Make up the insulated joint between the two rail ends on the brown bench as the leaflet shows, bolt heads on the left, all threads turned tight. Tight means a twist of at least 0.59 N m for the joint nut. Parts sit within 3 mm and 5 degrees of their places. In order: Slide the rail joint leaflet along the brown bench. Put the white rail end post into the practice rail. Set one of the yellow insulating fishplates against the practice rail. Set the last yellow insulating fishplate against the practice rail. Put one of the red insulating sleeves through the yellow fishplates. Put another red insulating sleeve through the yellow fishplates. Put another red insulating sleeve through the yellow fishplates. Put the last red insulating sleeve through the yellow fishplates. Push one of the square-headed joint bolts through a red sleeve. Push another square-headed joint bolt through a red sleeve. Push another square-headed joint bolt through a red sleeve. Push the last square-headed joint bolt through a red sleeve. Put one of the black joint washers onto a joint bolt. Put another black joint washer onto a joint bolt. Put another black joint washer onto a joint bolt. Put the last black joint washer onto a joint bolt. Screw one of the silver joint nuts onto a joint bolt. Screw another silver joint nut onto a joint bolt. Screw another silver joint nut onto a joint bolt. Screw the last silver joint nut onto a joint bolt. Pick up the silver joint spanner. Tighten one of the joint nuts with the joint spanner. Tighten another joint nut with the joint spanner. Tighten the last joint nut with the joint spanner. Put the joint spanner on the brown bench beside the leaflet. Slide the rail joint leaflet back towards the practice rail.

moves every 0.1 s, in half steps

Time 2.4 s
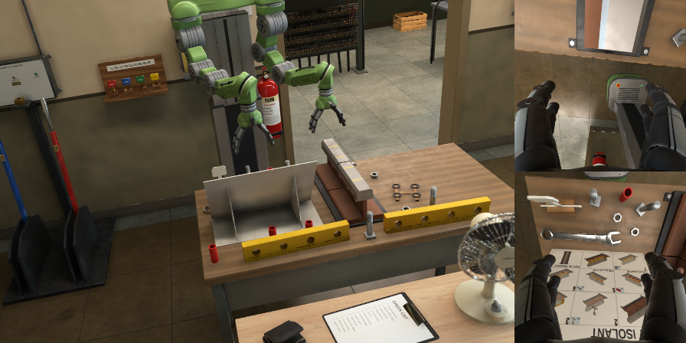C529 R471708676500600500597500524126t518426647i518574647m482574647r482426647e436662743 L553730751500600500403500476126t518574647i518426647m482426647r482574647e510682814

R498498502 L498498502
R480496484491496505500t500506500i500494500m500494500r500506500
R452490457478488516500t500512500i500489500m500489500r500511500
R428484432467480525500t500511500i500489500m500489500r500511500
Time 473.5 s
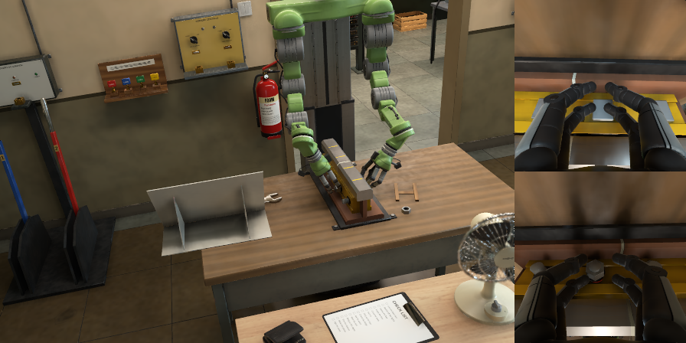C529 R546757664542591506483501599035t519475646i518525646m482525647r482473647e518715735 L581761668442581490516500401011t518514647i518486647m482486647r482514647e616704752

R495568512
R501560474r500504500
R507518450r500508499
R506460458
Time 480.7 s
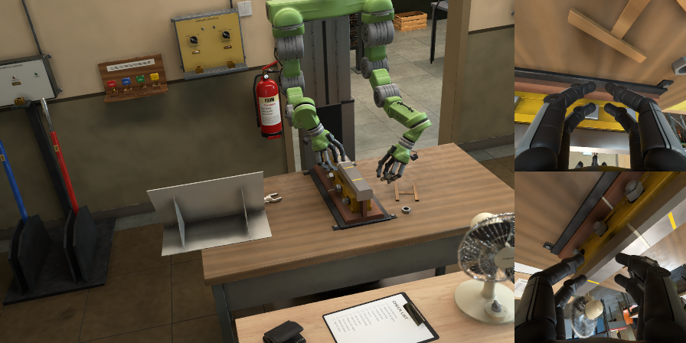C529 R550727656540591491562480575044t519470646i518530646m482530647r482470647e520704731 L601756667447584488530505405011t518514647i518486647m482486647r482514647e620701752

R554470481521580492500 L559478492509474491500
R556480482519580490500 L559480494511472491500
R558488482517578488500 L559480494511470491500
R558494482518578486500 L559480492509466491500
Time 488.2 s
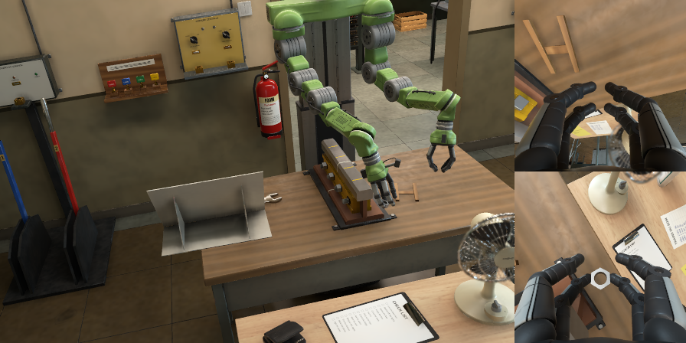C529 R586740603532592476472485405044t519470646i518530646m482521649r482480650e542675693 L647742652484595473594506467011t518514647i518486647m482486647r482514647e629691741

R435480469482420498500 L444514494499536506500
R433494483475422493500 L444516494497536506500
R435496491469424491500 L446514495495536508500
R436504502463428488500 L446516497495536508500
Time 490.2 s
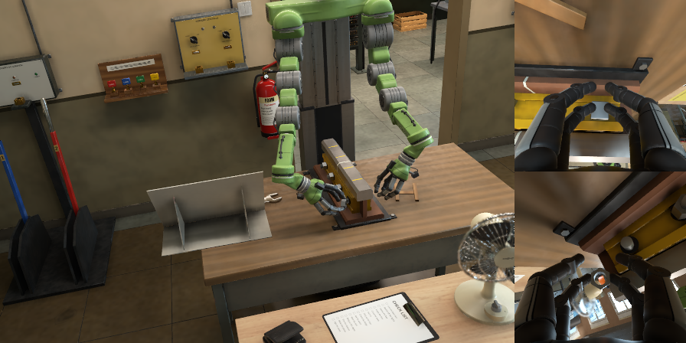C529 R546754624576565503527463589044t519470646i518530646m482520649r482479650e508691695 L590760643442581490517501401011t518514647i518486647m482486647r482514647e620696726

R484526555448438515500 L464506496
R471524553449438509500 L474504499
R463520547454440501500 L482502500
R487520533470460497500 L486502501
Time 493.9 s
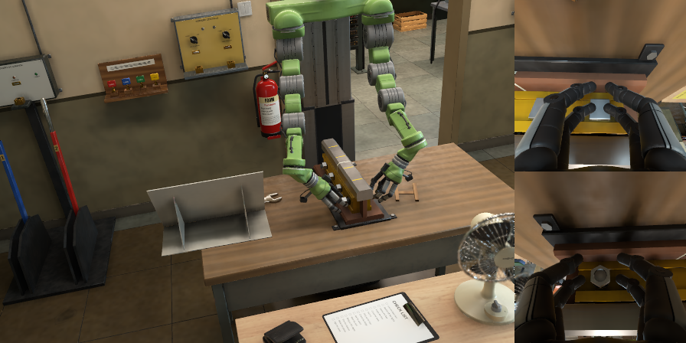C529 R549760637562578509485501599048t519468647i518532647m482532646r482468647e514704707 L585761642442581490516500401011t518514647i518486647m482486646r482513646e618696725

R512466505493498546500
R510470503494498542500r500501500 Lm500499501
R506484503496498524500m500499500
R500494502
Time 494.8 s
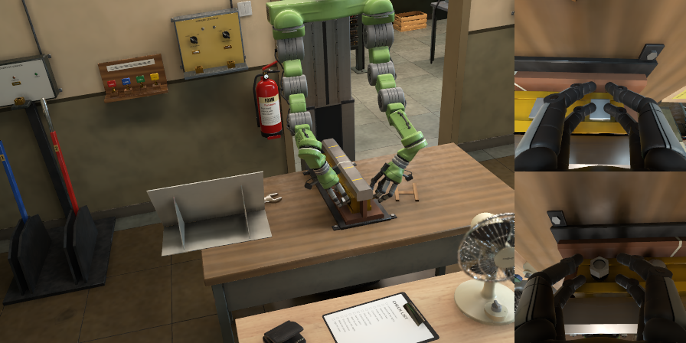C529 R550756637542591506484501599048t519468647i518532647m482531646r482469647e520706710 L585761643442581490516500401011t518514647i518486647m482486646r482514646e618696725

R496500516t500505500i500495500m500496500r500505500
R494500521t500505500i500495500m500496500r500505500
R494504519t500503499i500496499m500496499r500504499 Lm500498501
R497538514t500511497i500485496m500485496r500515496 Lr500506502
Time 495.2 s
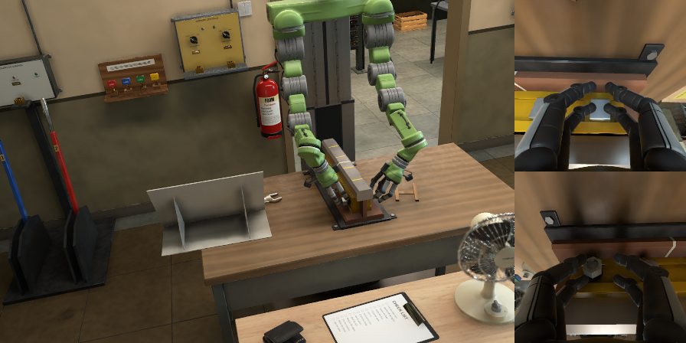C529 R550756640542591506484501599037t519474646i518527646m482527646r482473647e520708713 L585761643442581490516500401011t518514647i518486647m482486646r482514646e618696725

R498570502t500501500i500498500m500499500r500502500 L490500501
R502564478t500503499i500495499m500496499r500510498 Lr500505502
R504528456t500495501i500506502m500506502r500504500
R506462456t500496501 Lr500503501
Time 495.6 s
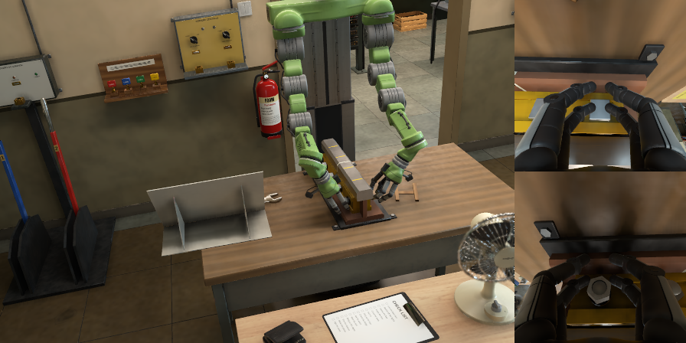C529 R551765635542590507484500599027t519478645i518521645m482522645r482478646e520705708 L585761642442581490517500401011t518514647i518486647m482486647r482516647e618696725

R501430488i500505502 Lr500503501
R495436528t500499501 Lr500503501
R489472553i500501500m500492498 Lr500503502
R489536547 Lm500499500
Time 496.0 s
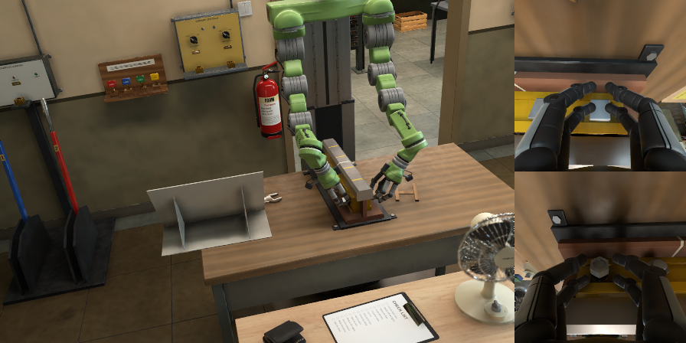C529 R550756638542591506484501599035t519474647i518526647m482527646r482475646e520707712 L585761642442581490517500401011t518514647i518486647m482486647r482516647e618696725

R494568516m500499500 Lm500499500r500501501
R500564478
R505526452r500508499 Lr500499500
R506466456500500500500
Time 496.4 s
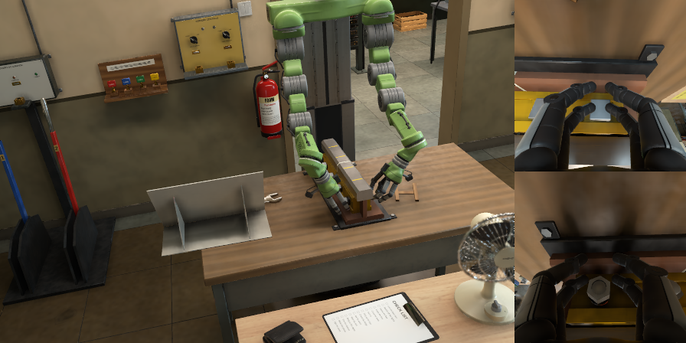C529 R551765635542590507484500599035t519475647i518526646m482526646r482474647e520705708 L585761642442581490517500401011t518514647i518486647m482485647r482516647e618696725

R503432488r500501500 Lm500501500r500499501
R495436528 Lm500501500r500500501
R488472555m500492498
R487534549m500495499 Lm500501500
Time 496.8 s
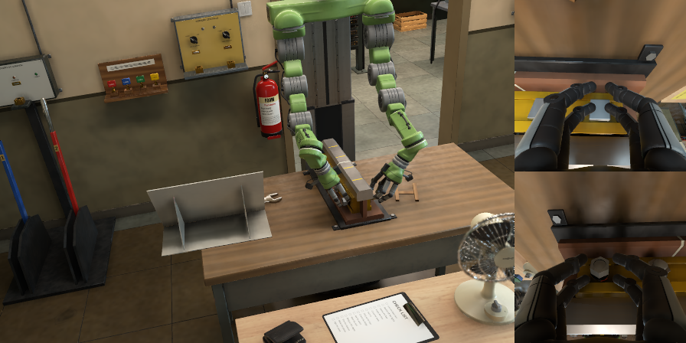C529 R551756638541591506484501599035t519475647i518526646m482527646r482475646e520707712 L586761642442581490517500401011t518514647i518486647m482486647r482515647e618696725

R494568516m500499500 Lr500499500
R500564478
R505526452r500507499 Lm500499501r500497499
R504470458r500505500 Lr500497499
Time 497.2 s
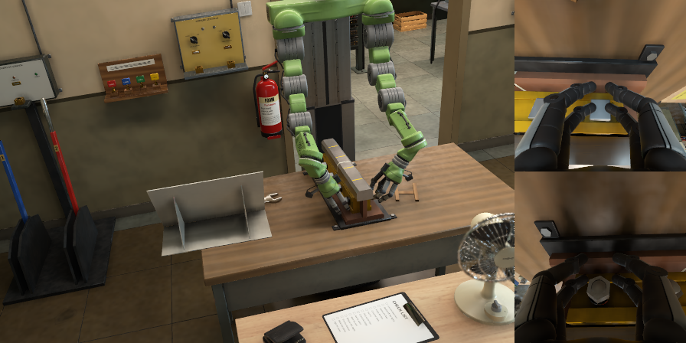C529 R551765635542590507484500599035t519475647i518526646m482526646r482474647e520705708 L585761642442581490517500401011t518514647i518486647m482486647r482515647e618696725

R503432488r500501500
R495438530
R488474555m500491498
R489536549m500495499
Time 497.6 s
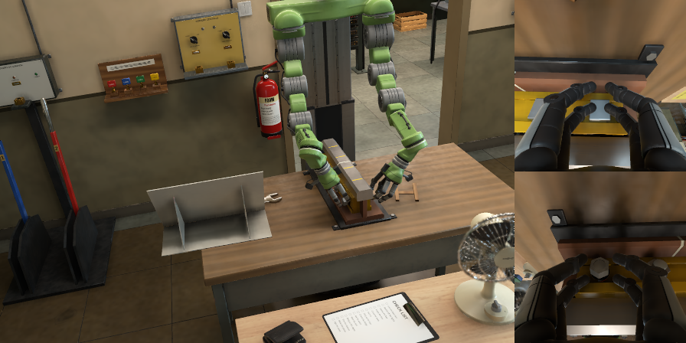C529 R551756638541591506484501599035t519475647i518526646m482526647r482475647e520707712 L585761642442581490517500401011t518514647i518486647m482487647r482515647e618696725

R494566516m500499500 Lm500499500
R500562478
R505526452r500508499 Lr500498500
R506474460 Lr500498500
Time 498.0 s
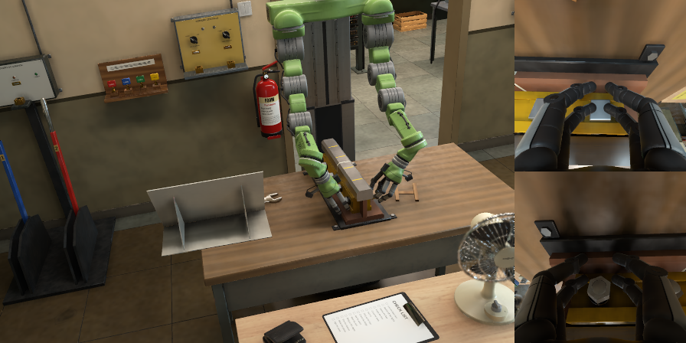C529 R551765635542590507484500599035t519475647i518526646m482525646r482474647e520705708 L585761643442581490517500401011t518514647i518486647m482486646r482513646e618696725

R503434488r500501500 Lm500499501r500499500
R495436528
R488472555m500492498 Lr500501501
R489534549 Lr500501501
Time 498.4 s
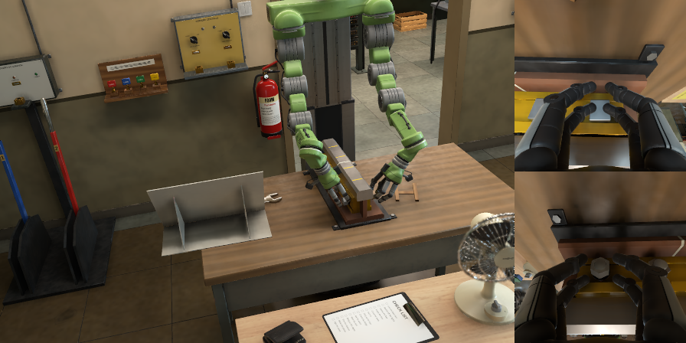C529 R551756638541591506484501599035t519475647i518526646m482526647r482475647e520706712 L585761642442581490516500401011t518514647i518486647m482487646r482513646e618696725

R494568516 Lr500501501
R500564478
R505526452m500501500r500508499 Lm500497501r500501500
R506474460m500501501
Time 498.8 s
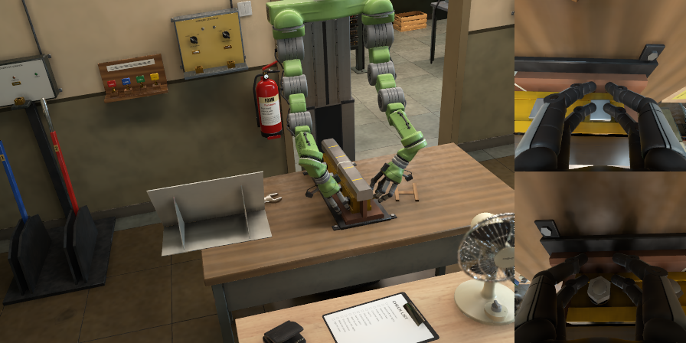C529 R551765635542590507484500599035t519475647i518526646m482525646r482474646e520705708 L585761643442581490517500401011t518514647i518486647m482486646r482513646e618696725

R503434488r500501500
R495438528 Lr500503501
R488472555m500492498r500499500
R489534549m500495499 Lr500504501
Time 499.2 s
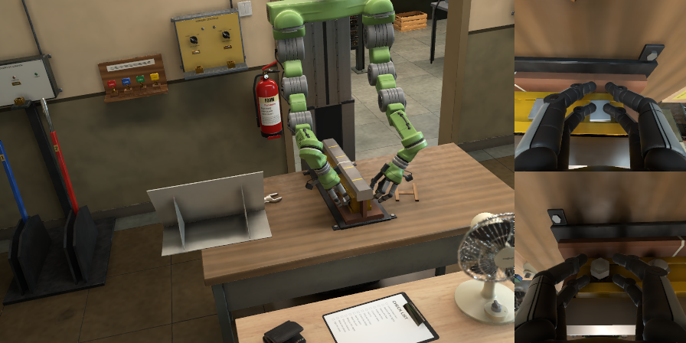C529 R551756638541591506484501599035t519475647i518526646m482526647r482475646e520706712 L585761642442581490516500401011t518514647i518486647m482487646r482513646e618696725

R494568518
R500564478m500499500r500504500
R505526450m500501500r500509499 Lm500496502r500502501
R506474460
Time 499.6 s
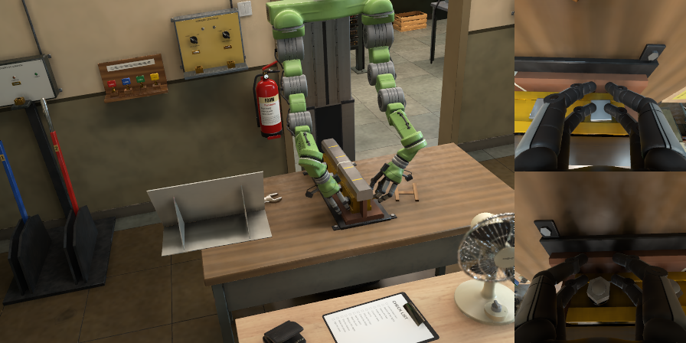C529 R551765635542590507484500599035t519475647i518526646m482525646r482474647e520704708 L585761643442581490516500401011t518514647i518486647m482487646r482514646e618696725

R503434488r500501500 Lm500497502r500503502
R497438528
R491472553m500492498
R489534549m500495499
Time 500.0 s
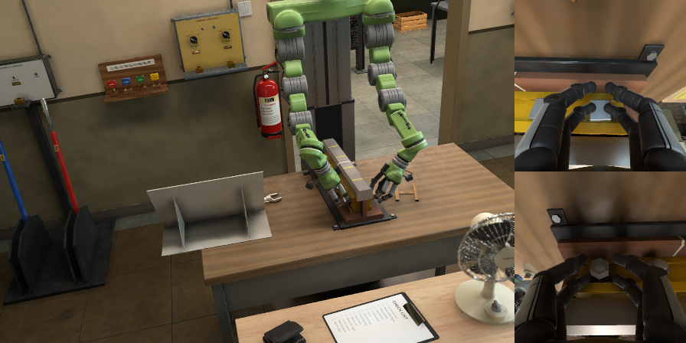C529 R551756638541591506484501599035t519475647i518526646m482525646r482474647e520706712 L585761642442581490516500401011t518514647i518486647m482486647r482514647e618696725

R494568518
R500562478m500500501
R505526452m500501500r500509499
R506476460m500501501r500505500 Lm500497501
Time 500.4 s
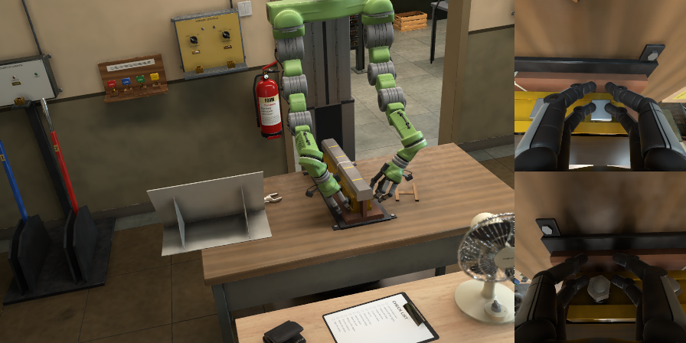C529 R551765636542590507484500599035t519475647i518526646m482525646r482474646e520704708 L585761643442581490517500401011t518514647i518486647m482486647r482515647e618695725

R503434486r500501500
R497438528
R491472553m500492498r500498500
R489534549
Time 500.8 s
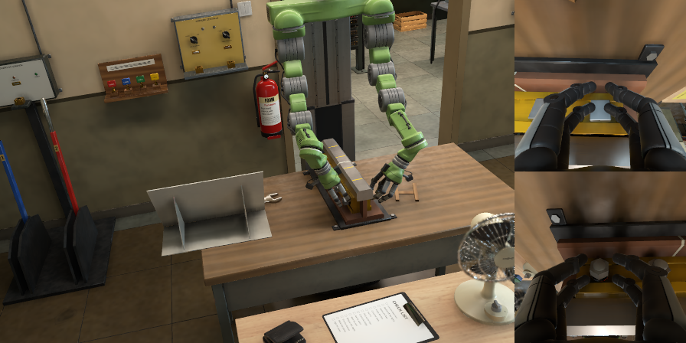C529 R551756638541591506484501599035t519475647i518526646m482525646r482475646e520706712 L585761642442581491516500401011t518514647i518486647m482485647r482514647e618696725

R494566516 Lm500499500
R500562478
R505532452m500501500r500509499 Lm500498501
R506514462m500501501r500505501 Lm500499500r500501500
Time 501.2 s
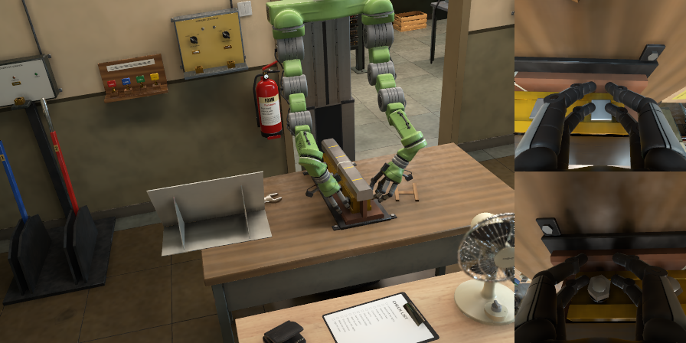C529 R551764637542590506484501599035t519475647i518526646m482525645r482474646e520704708 L585761643442581490517500401011t518514647i518486647m482485647r482516647e618696725

R506504482m500501501r500501501 Lm500501500r500500501
Rr500499500 Lm500501500r500501501
Rt500498500i500498501 Lr500501501
R502498500m500498500r500499500 Lm500502500
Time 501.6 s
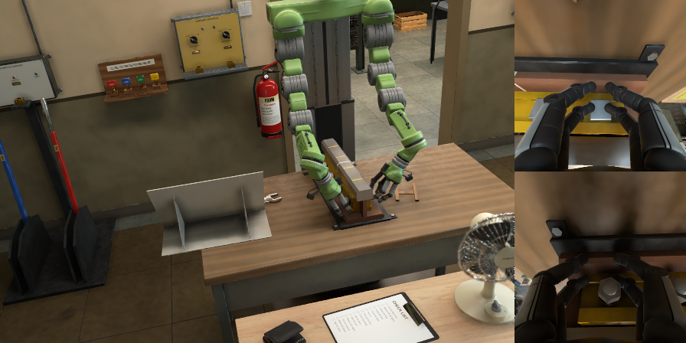C529 R551765633541591507484500599036t519475646i518527646m482527647r482475646e521702706 L585761643442581490517500401011t518514647i518486647m482485647r482515647e618696725

R502466500i500497501
R501434506
R497438530i500499500m500497499 Lm500502500r500500501
R491472553m500492498 Lm500503500
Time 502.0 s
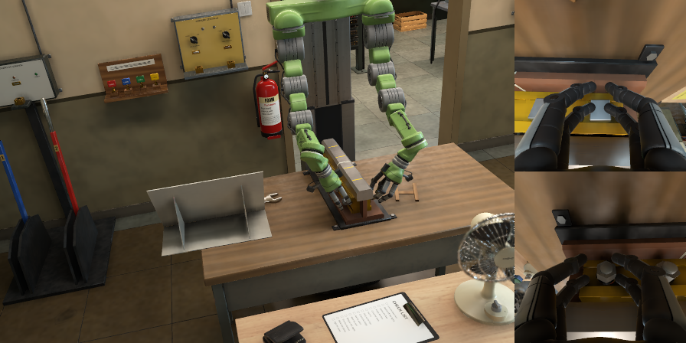C529 R552756635541591506484501599035t519474646i518525647m482528647r482474647e521704709 L585761642442581490517500401011t518514647i518486647m482485647r482514647e618696725

R491534549m500494498 Lr500501500
R496566518
R502562478m500501500 Lm500502499
R505528452i500501500m500502501r500509499 Lr500499500
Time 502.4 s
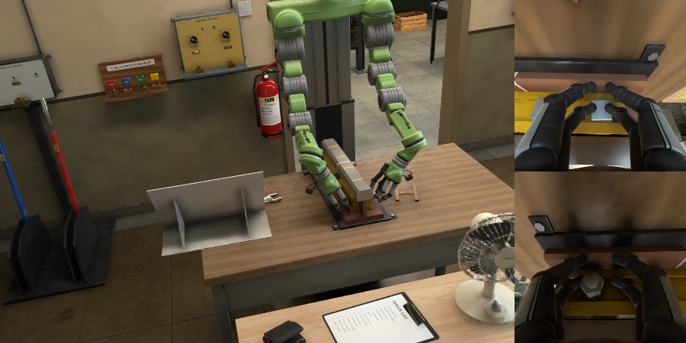C529 R551764638542590506484501599035t519474646i518525647m482523645r482473646e520706712 L585761643442581490516500401011t518514647i518486647m482487647r482515647e618696725

R506476460m500503501r500505500
R503442488m500502502 Lm500499500
R497440526m500499500r500499500
R490474555m500492499r500498501
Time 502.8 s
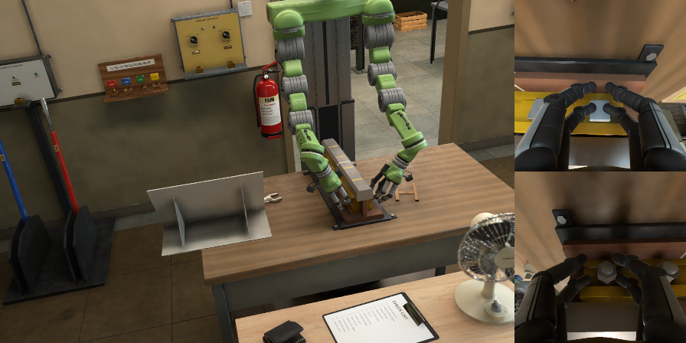C529 R552756635542591506484501599036t519474646i518526647m482529647r482477646e521704709 L585761642442581490517500401011t518514647i518486647m482487646r482512646e618696725

R491532549t500501500m500494499
R496566518r500499500 Lr500502501
R502562478m500499500 Lm500499501
R505526452m500501500r500507499 Lm500498502
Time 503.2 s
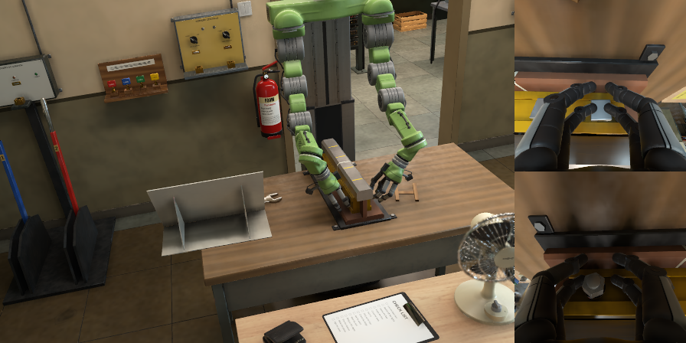C529 R551763638542590506484501599035t519475646i518526647m482524646r482473646e520706712 L585761643442581490517500401011t518514647i518486647m482487646r482514647e618696725

R506478460m500502501r500504500
R505444486
R497442526r500500501 Lm500499500
R490474555m500492499r500499501
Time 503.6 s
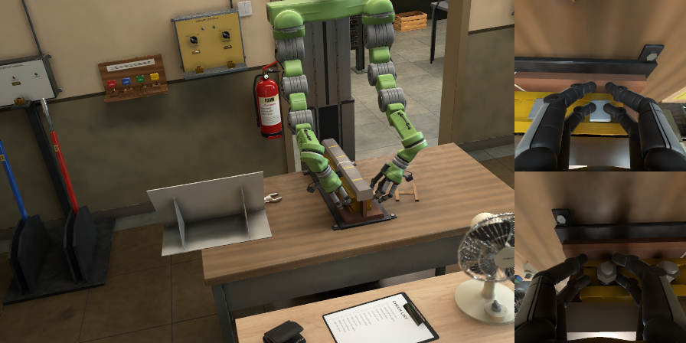C529 R552756635542591506484501599035t519475646i518526647m482529647r482476646e521703709 L585761642442581491516500401011t518514647i518486647m482486647r482513646e618696725

R491532549m500494499r500499500
R496564518 Lr500502501
R502562478m500499500 Lm500498501
R507528452m500501500r500509499
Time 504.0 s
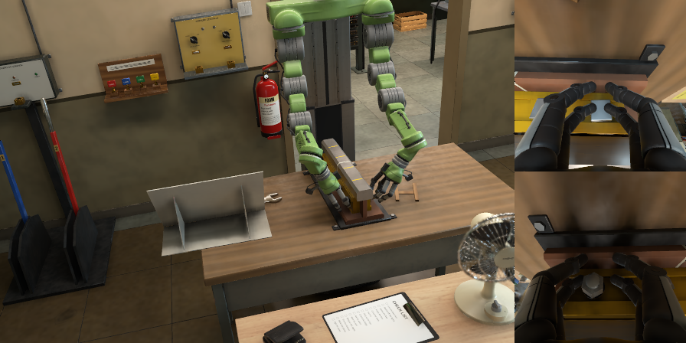C529 R551763638543590506484501599035t519475646i518526647m482524646r482472646e520706712 L585761643442581490517500401011t518514647i518486647m482487646r482514647e618696725

R506478460m500502501r500506500 Lr500501501
R503444488
R497442526r500499501
R491472553m500491498r500498500
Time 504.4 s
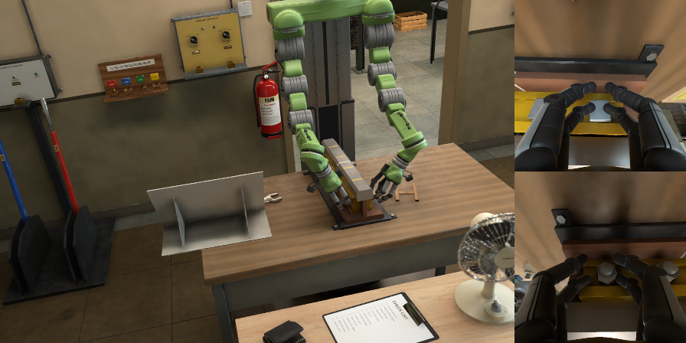C529 R552756635542591506484501599035t519475646i518526647m482529647r482476647e521703709 L585761642442581491516500401011t518514647i518486647m482485647r482513646e618696725

R491532549m500494499r500498500 Lm500500501
R498566518 Lr500503501
R502564480r500503500 Lm500500501
R504536456m500501500r500509500
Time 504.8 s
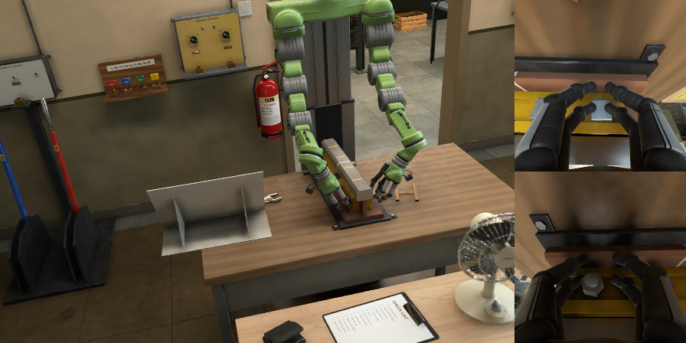C529 R551763638543590506484501599035t519475646i518526647m482523645r482470646e520706712 L585761643442581490517500401011t518514647i518486647m482487647r482515647e618696725

R506478460m500503501r500507500 Lr500501501
R505444488r500502501
R497442526m500497500r500500501 Lm500499500r500501501
R489474553m500493499r500498500
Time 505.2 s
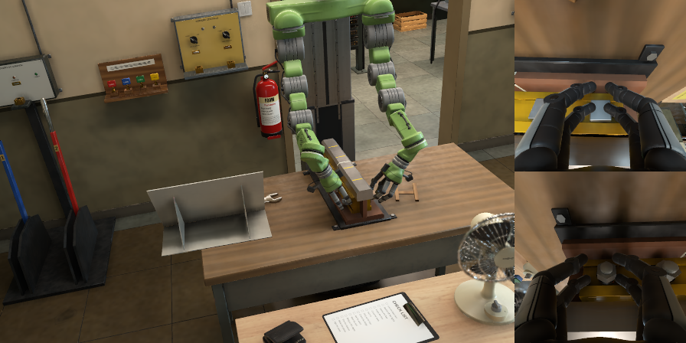C529 R552758634542591507484500599035t519475646i518526647m482531648r482477646e521703709 L585761642442581491516500401011t518514647i518486647m482486647r482514647e618696725

R491532549m500495500
R496566518m500499500
R502562480m500501500
R504538458r500509501
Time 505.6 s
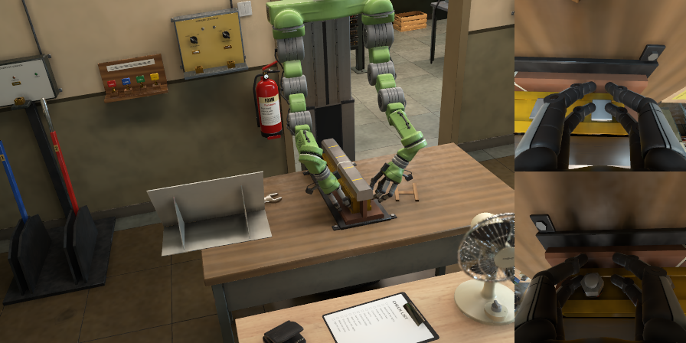C529 R551763639543590506484501599035t519475646i518526647m482524646r482469647e520707713 L585761643442581490517500401011t518514647i518486647m482486647r482515647e618696725

R498502500500500500500t500499501i500501500m500503501r500507500 L498500500500500500500
R498502502t500499500r500507499 Lm500501500
Rt500499500r500507499 Lr500501500
Rm500502500r500507499
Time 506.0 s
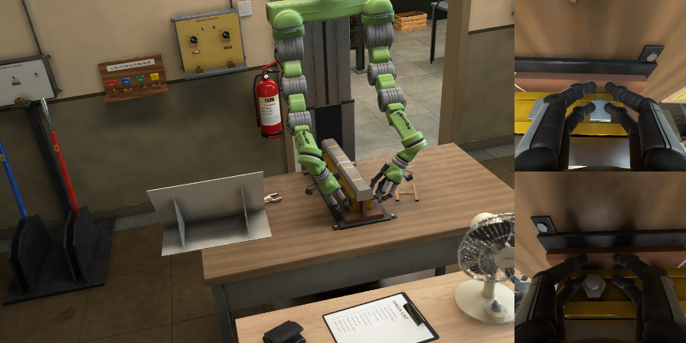C529 R551763639543590506484501599037t519474647i518527647m482526646r482472647e520706713 L585761643442581490517500401011t518514647i518486647m482485647r482515647e618696725

Lm500501500
R498502504
R484500498r500507498
R471498493r500507498 Lm500502499
R463494488r500507498
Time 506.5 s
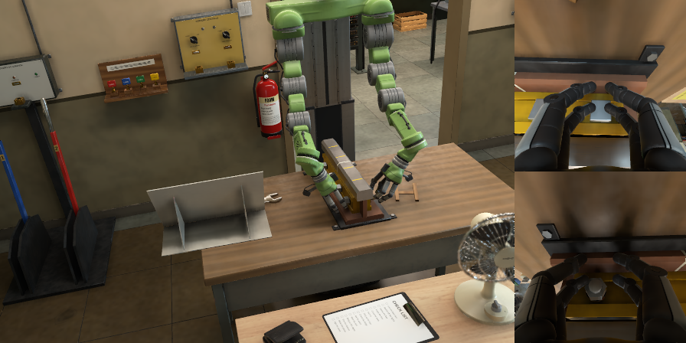C529 R547763638543590506484501599037t519474647i518527647m482527646r482476646e519706712 L585761642442581490517500401011t518514647i518486647m482486646r482515647e618696725

R465492488m500499500
R479494492r500499500 Lm500500501
R492496497r500496501
Rr500495501 Lm500499500r500500501
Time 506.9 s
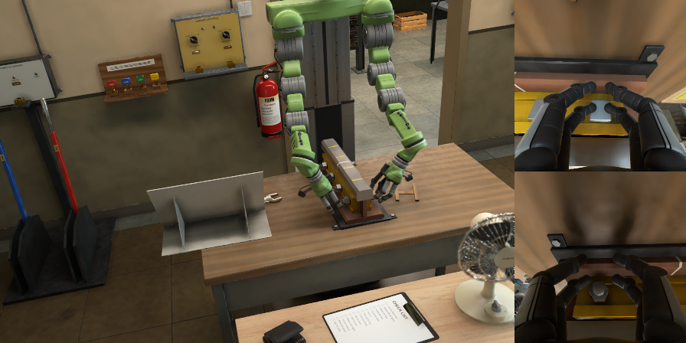C529 R544763636543590506484501599037t519474647i518527647m482526646r482476646e517704710 L585761642442581490517500401011t518514647i518486647m482487647r482515647e618696725

Lm500499500r500499500
hold
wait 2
R502498504
hold
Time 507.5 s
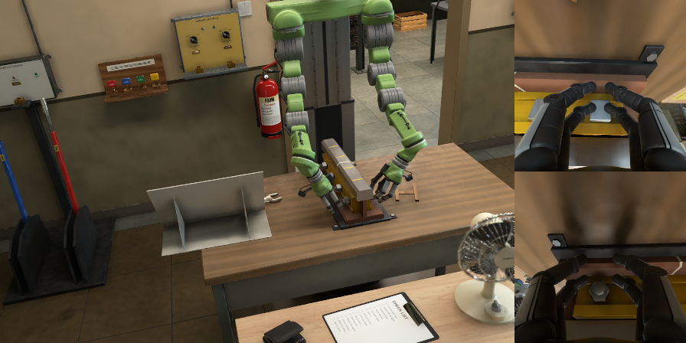C529 R544763636543590506484501599037t519474647i518527647m482526646r482474646e517704710 L585761642442581490517500401011t518514647i518486647m482486647r482514647e618696725

hold
R500498502
hold
Rt500498501i500502500m500502501r500498501
Rt500488503i500512502m500512503r500487503
Rt500473504i500529503m500529504r500471504
Rt500460500i500540500m500540500r500460500 Lm500499500
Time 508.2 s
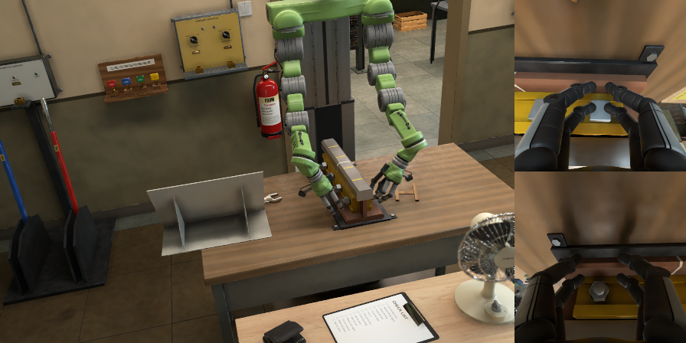C529 R544763636543590506484501599063t519460650i518539650m482539650r482461650e518704710 L585761642442581490517500401011t518514647i518486647m482486647r482514647e618696725

Rt500465497i500535497m500535497r500465497
Rt500481496
Rt500493497
Rt500498499
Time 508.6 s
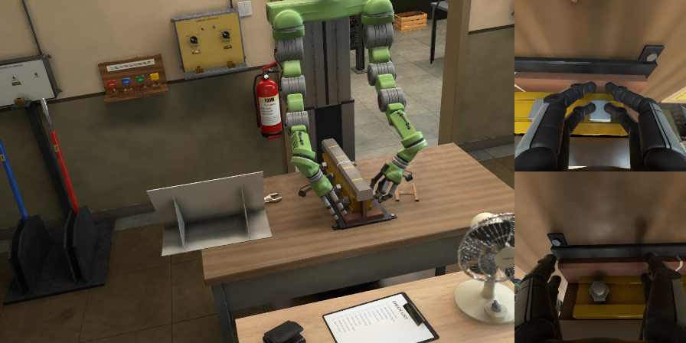C529 R544763636543590506484501599126t519427647i518573647m482573647r482427647e518704710 L585761642442581490517500401011t518514647i518486647m482486646r482514647e618696725

Rm500501499
hold
R493498507t500508500i500495500m500495500r500505500 L504498504
R480496516500500502500t500513500i500489500m500490500r500511500 L515494508
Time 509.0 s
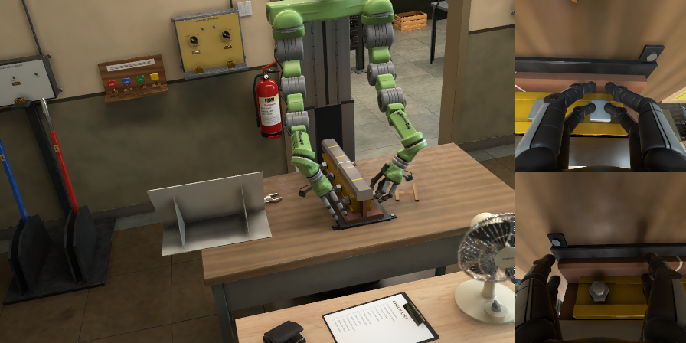C529 R544763636543590506484501599126t519428647i518573647m482572647r482428647e517705710 L586761642442581490517500401011t518514647i518486647m482486646r482514647e618696725

R465496527500500504500t500511500i500489500m500489500r500511500 L531490509
R452494537499500506500t500508499i500490499m500490499r500510499 L547486511502498498500
R443494545499500508500t500506499i500490499m500490499r500510499 L557480510504490496500
R437494546499500508500t500505500i500489500m500489500r500510500 L561476510509478493500
